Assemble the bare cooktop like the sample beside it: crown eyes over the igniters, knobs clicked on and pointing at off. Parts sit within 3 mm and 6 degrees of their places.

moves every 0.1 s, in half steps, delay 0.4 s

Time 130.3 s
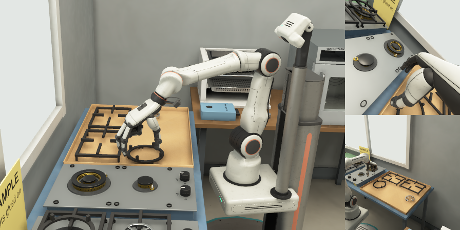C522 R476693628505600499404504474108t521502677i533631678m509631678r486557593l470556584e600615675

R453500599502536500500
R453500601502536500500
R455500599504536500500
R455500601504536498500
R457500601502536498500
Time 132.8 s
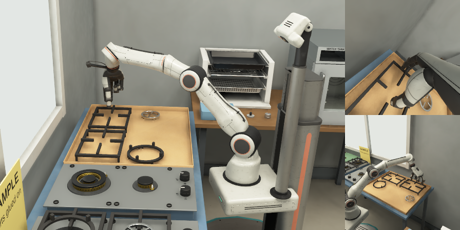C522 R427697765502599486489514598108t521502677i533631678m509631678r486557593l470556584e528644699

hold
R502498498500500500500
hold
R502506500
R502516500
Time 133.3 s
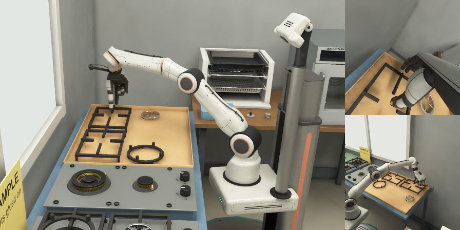C522 R431703774500599486500514599108t521502677i533631678m509631678r486557593l470556584e527647702

R502524500500502500500
R502526500
R502524500
R504520500
R504510500
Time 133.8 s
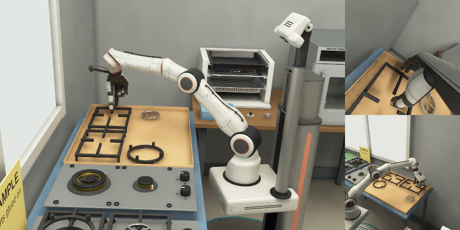C522 R431706774500599486500514599108t521502677i533631678m509631678r486557593l470556584e527647702

R502502500
hold
Rt500504500i500496500m500497500
Rt500506500i500494500m500495500
Ri500494500m500495500
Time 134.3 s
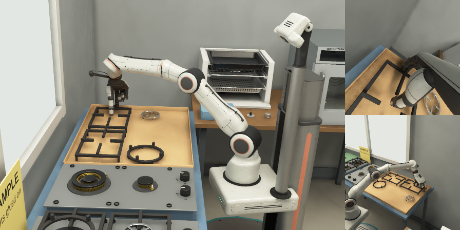C522 R431712774500599486500514599108t521502677i533631678m509631678r486557593l470556584e527646702

Rt500505500i500494500m500495500
Rt500505500i500494500m500495500
Rt500505500i500494500m500495500
Rt500499500i501500500m500495500
Rt500513500i500494500m500495499r500500499
Rt502535497i499484499m500486497r500500496l500500497
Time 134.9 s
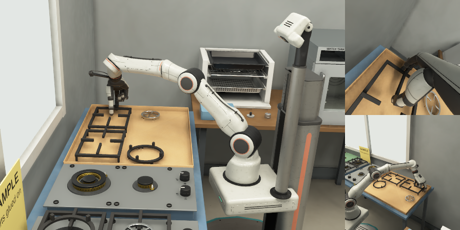C522 R431712774500599486500514599094t521508677i533623678m509624678r486557593l470556584e527646702

Rt503554490i498474498m500476495l500500496
R502496498500502500500t504557488i498472497m499474494r500500496
R502492500496502500500t504558487i498469496m499472494r499500496l501501496
R502486502490500501500r499500496
R502480500r500501496l501501497
R504472498r500501496l500501497
R504464496
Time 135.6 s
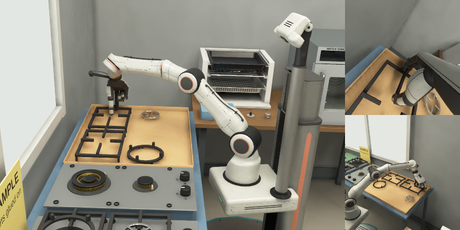C522 R431712774500599486501514599088t521512677i534621678m509621678r486557589l470556581e527646702

R504464500t505557487r500501496l500501497
R504462500492500501500
R506464500
R506470498r499502499l500501499
R506480498
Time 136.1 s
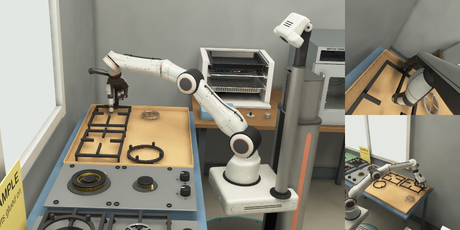C522 R430709774500599485501515599088t521512677i534621678m509621678r486558583l469558575e527647703

hold
R506490498r500502499
hold
R506492498492500501500
R506492498490500501500
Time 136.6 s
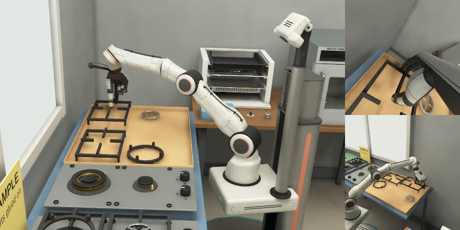C522 R430702775500599484501516599088t522512677i534621678m509621678r486560580l469559573e526649704

hold
R506490498492500501500
hold
hold
hold
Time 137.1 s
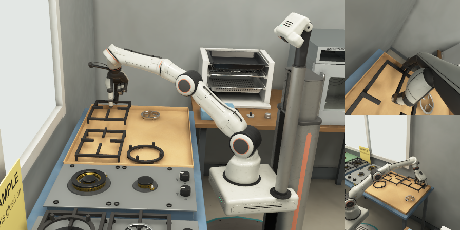C522 R430702775500598482501518598088t522512677i534621678m509621678r486561579l469560572e525650704

hold
R508494495
R512494493492500501500
R512492493
hold
hold
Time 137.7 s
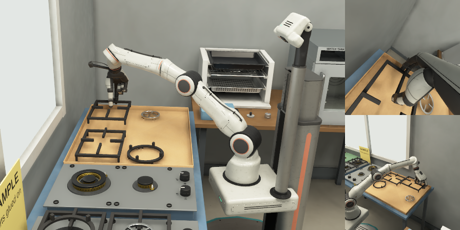C522 R430702775500598482501518598088t522512677i534621678m509621678r486561579l469560572e525650704

hold
R506478496
R507462491
R513452479
R518452463
R524458440
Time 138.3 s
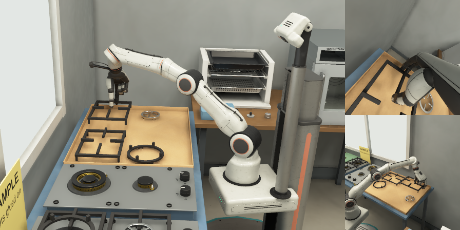C522 R431702774500598482501518598088t522512677i534621678m509621678r486561579l469560572e526649704

R529466422
R532474410
R534478406
R535482401
R533484402
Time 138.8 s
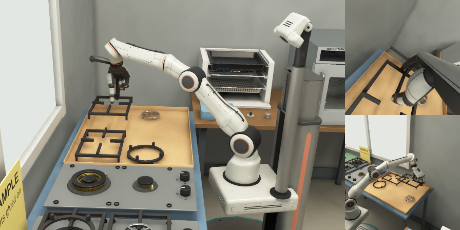C522 R433693766499598482501518598088t522512677i534621678m509621678r486561579l469560572e530642699

R534486404
R534486404
R534486404
R531488402
R532488404494498498500
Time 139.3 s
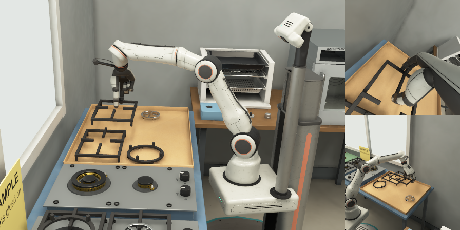C522 R442690740499598482501518598088t522512677i534621678m509621678r486561579l469560572e545627685

R532490404
R533490402
R532490404
R532490404
R532492404
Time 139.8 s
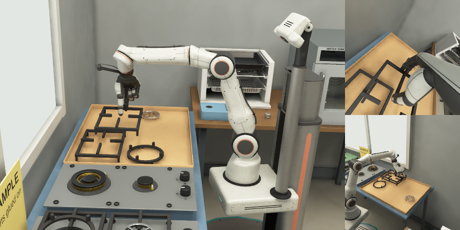C522 R450688714499599483500517599088t522512677i534621678m509621678r486561579l469560572e558620675

R532492404
R532492404
R532492406
R532492404
R532494404t503557487i497469497
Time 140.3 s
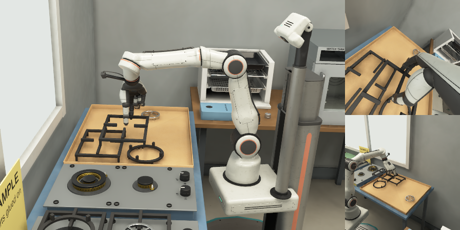C522 R459688684499599484500516599088t522512677i534621678m509621678r486561579l469560572e569616669

R530494406
R530494406
R532494404
R531496402
R530496404492498499500
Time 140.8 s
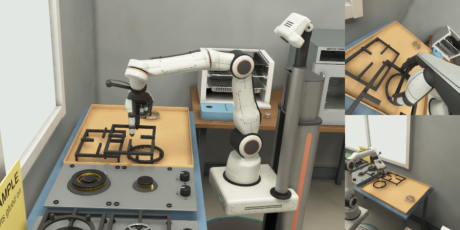C522 R467688659499599484500516599088t522512677i534621678m509621678r486561579l469560572e572616666

R530496406
R532498406
R530500410
R527504418
R521508432
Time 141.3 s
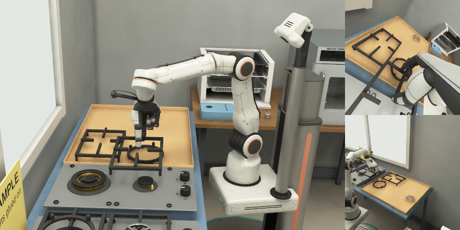C522 R476689630499599485499515599088t522512677i533622678m508621678r486561579l469560572e570617660

R515514453
R508516475
R503514492
hold
R500494504
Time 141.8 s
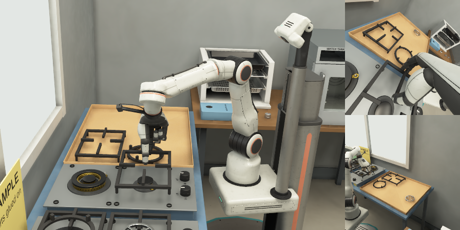C522 R483692609499599485499515599088t522512677i533621678m508621678r486561579l469560572e567619653

hold
hold
hold
hold
Rt502557487m500472495
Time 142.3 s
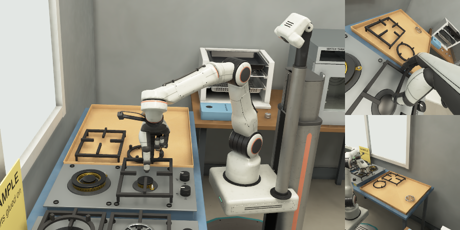C522 R484697605499599484499516599088t522512677i533621678m508621678r486561579l469560572e567619651

R496488506
R496486506
R498488506
hold
hold
hold
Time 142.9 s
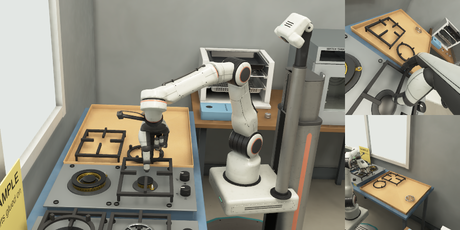C522 R483696606499599484499516599088t520512677i534622678m509622678r486561579l469560572e566619652

hold
R500494502496504500500
R500498502496506500500t505556487i497468496
R500500502
R500500504
R502500504
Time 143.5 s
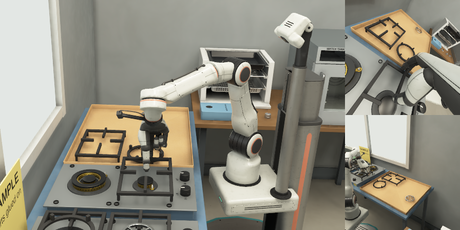C522 R483696606499599484500516599088t520512677i534621678m509622678r486561579l469560572e566619652

R502500502
R502500502
R500500502
R500500502
R500500504
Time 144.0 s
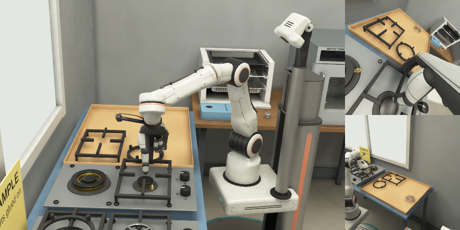C522 R483699606499599485502515599088t520512677i533622678m509622678r486561579l469560572e565620651

hold
Rt506557487
hold
hold
R500492502
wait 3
R502492502
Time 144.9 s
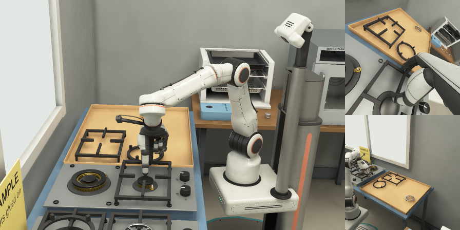C522 R483700606499599485501515599088t521512677i533621678m509622678r486561579l469560572e565620651

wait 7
R502498502500500500500t505551490i498471497m500474495
Rt502524498i499487500m500488499
Rt499500500i500501500m500501500
Rt500499500
Rt500499500i500501500m500501500
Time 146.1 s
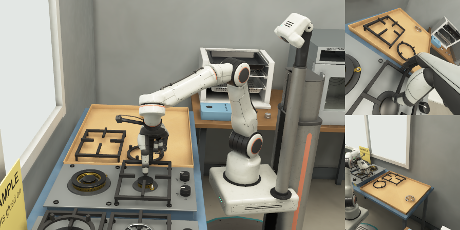C522 R483700606499599486501514599088t521512677i533621678m509622678r486561579l469560572e565620651

Rt500499500i500502500m500502500
Rt500497500i500504500m500503500
Rt500490500i500509500m500509500r500498506l501497504
Rt500493500r500498505l500498504
Rt500497500i500503500m500503500r500497509l501498507
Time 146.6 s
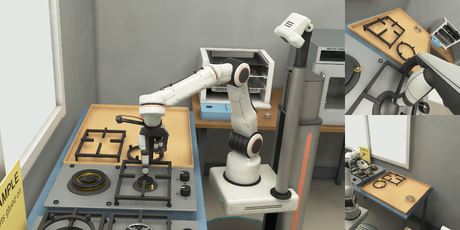C522 R483700606499599486501514599094t521509677i534624678m509624678r486561579l469560572e565620650

Rt500502500i500498500m500498500r500500505
Ri500497500m500497500r500501505l500500502
Rr500500503l500500502
Rl500500502
Ri500499500r500499502l501500502
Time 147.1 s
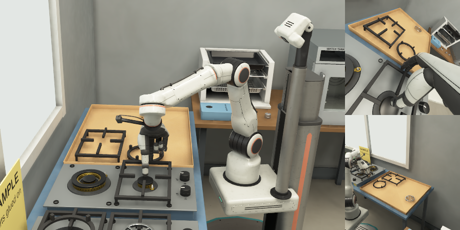C522 R483700606499599485501515599108t521502677i534632678m509631678r486558589l469556580e565620650

R500488502r500499502l501500502
R500476502t500501500
R500460502r500499501l500499502
R502450502
R502452502
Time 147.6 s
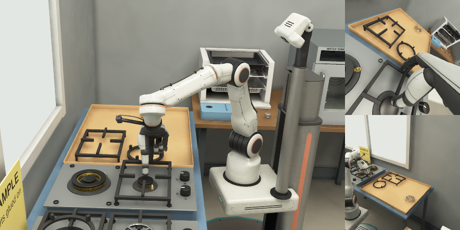C522 R483700606499599485501515599105t521503677i534629678m509630678r486558592l469557582e565620650

R502466502
R500482502
R500492502
hold
hold
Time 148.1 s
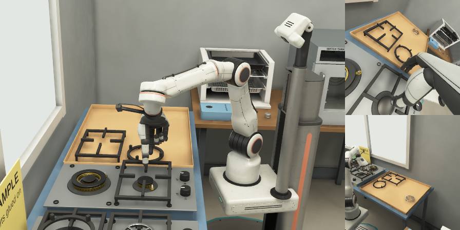C522 R483689606499599485502515599104t521504677i534629678m509630678r486557594l469555584e566620651

hold
hold
R502500502
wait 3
B501505500
B503517500
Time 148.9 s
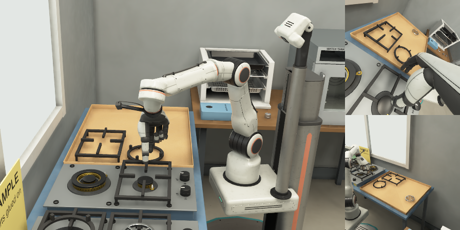C522 R483688606499599485502515599104t521504677i534629678m509630678r486557594l469555584e566620651

B505533500
B507545501
B508553501
B509555500
B509553500
B507545501
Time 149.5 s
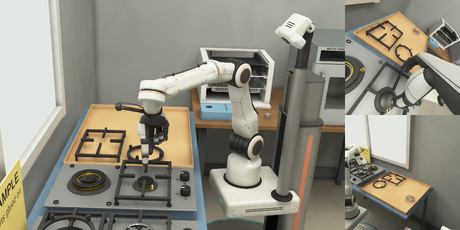C522 R483687596499599485501515599104t521504677i534629678m509630678r486557594l469555584e566620638

B505534501
B503520500
R500498506
hold
hold
